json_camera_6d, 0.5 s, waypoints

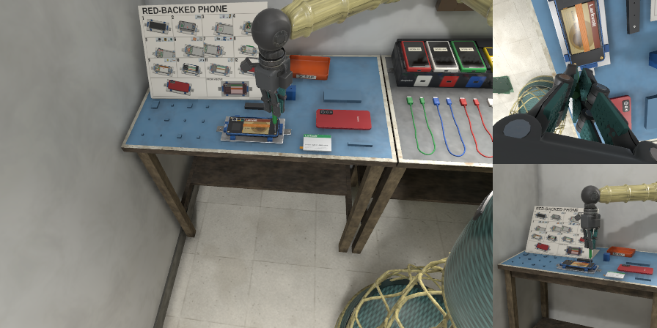R 77 -159 885, 10 58 81, 62 -67 41, 6. Base. Camera 1585, -9 -59 -81
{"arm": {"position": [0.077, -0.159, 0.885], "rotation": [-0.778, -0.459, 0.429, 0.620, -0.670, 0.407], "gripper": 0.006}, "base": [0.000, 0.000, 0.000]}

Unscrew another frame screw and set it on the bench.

{"arm": {"position": [0.078, -0.154, 0.892], "rotation": [-0.928, 0.346, -0.140, -0.360, -0.733, 0.577], "gripper": 0.000}, "base": [0.000, 0.000, 0.000]}
